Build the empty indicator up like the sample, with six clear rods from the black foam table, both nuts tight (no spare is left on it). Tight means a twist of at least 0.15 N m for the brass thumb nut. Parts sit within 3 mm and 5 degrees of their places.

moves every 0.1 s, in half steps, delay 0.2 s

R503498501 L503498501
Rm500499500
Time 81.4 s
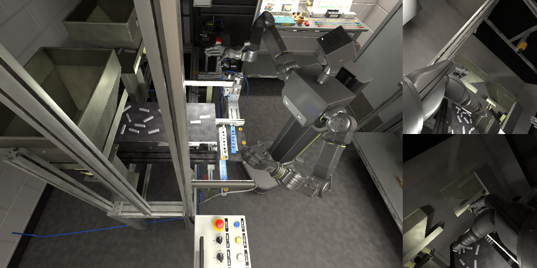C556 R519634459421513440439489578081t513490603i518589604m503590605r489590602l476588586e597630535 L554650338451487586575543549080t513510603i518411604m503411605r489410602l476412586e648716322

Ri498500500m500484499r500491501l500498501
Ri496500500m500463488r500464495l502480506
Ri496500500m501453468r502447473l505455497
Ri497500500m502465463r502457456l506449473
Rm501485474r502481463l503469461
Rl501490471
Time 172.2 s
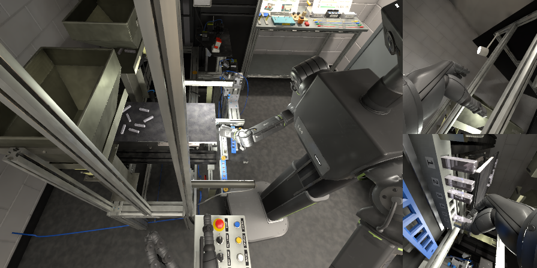C556 R541724409503558581400505500001t514529604i513549605m506537556r491535550l482534545e627667401 L496584260469487594584543533080t513510603i518411604m503411605r489410602l476412586e585650226

hold
Rt499504499i500496499
R501498502t500501500i500499500
Rt500499500i500501500
Rt500499500i500501500
Rt500498500i500502500
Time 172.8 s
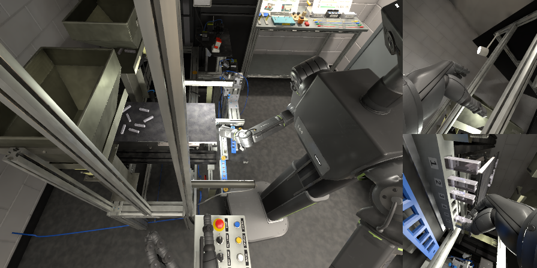C556 R541724409503558581400505500003t514528605i513550606m506537556r491535550l482534545e627667401 L496584260469487594584543533080t513510603i518411604m503411605r489410602l476412586e585650226

Rt500497500i499502500
Rt500496500i499504500m500500501r500500501l500500501
Rt500496500i500504500m500500502r500500502
Rl500500502
Rt499499500i500502500m499500502r500500502l500500502
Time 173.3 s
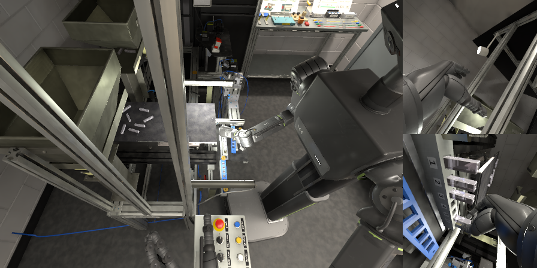C556 R541724409503558581400505500009t513524605i513554605m506537557r491535551l482534546e627667401 L496584260469487594584543533080t513510603i518411604m503411605r489410602l476412586e585650226

R503492501
R503478501m500500502r500500502l500500501
R496462502498498501500m500500502l500500501
R487450501497492499500m500500502
R470446502497480499500m500500502r500499501l500500501
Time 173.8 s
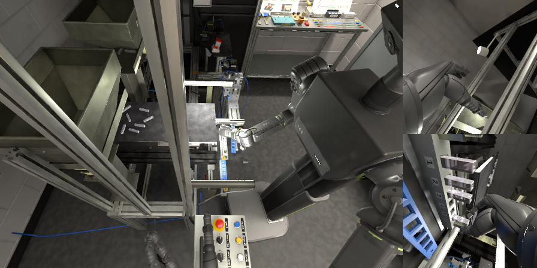C556 R541721409502559581400505499011t513522605i513556606m505536560r491535554l482534549e628667401 L496584260469487594584543533080t513510603i518411604m503411605r489410602l476412586e585650226

R451452502497468499500m500500502
R434460503495458498500
R423470503495454498500r500499501
R418474503495450498500l501499500
R418478503495450498500e440472589
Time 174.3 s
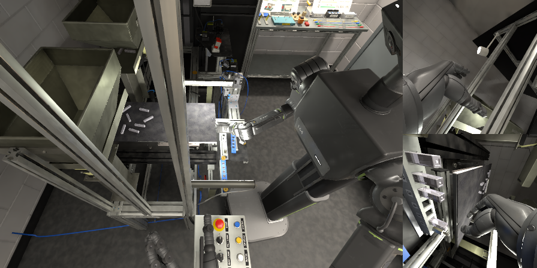C556 R529713409485561578403506476011t513522605i513556606m505536562r491534555l482534549e624664411 L496584260469487594584543533080t513510603i518411604m503411605r489410602l476412586e585650226

R418480503493448499500l501499501
R421482504493448499500
R419486504492448497500
R419488504492450497500
R416492503492450497500
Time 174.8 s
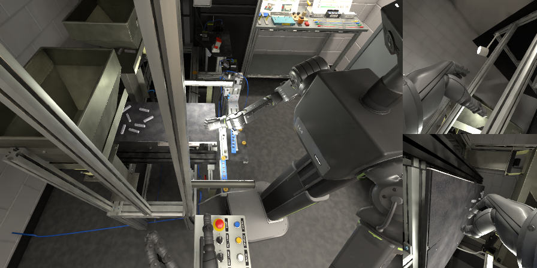C556 R513709409462564567416506447011t512522605i513556606m505536562r491533556l482532550e611658427 L496584260469487594584543533080t513510603i518411604m503411605r489410602l476412586e585650226

R418496503492450497500
R417498505493448499500
R417500505493448499500
R418502507492448497500
R418506507492448497500
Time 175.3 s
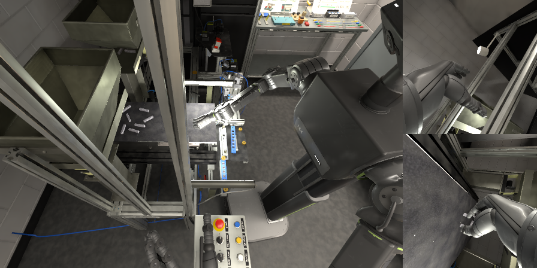C556 R496709408443567548439505421011t512523605i513556606m505536562r491533556l482532550e593648439 L496584260469487594584543533080t513510603i518411604m503411605r489410602l476412586e585650226

R420508506492450497500
R423508509492454497500
R429506513495460498500
R437504516495464498500
R448506516497470499500
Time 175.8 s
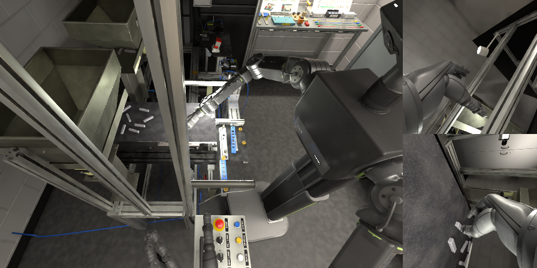C556 R479711407432570523469501405011t512523605i513556606m505536562r491534556l482532550e570635443 L496584260469487594584543534080t513510603i518411604m503411605r489410602l476412586e585650226

R458506509497474499500
R472510506499482498500
R486512502499488498500
R496512500
R501508497
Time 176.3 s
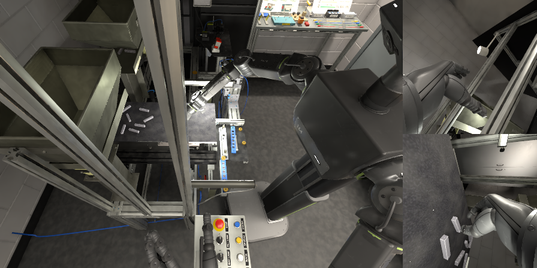C556 R471713409430571511485500401011t512523605i513556606m505536562r491534556l482532550e556630438 L496584260469487594584543533080t513510603i518411604m503411605r489410602l476412586e585650226

hold
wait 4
R504498498
hold
hold
hold
